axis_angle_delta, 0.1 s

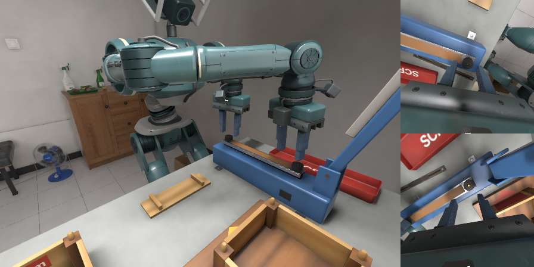R 561 -34 928, 5 9 -99, 94 -33 2, 45. L 349 -9 908, 0 1 -100, -99 -11 0, 42. Base. Camera 714 -455 1149, -69 60 -40, 66 75 -2

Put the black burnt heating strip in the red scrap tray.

right position: -3.0 -3.5 1.2; rotation: 0.89 -0.39 -0.23 9.0
left position: -0.1 0.0 0.0; rotation: 0.00 -0.02 1.00 28.4
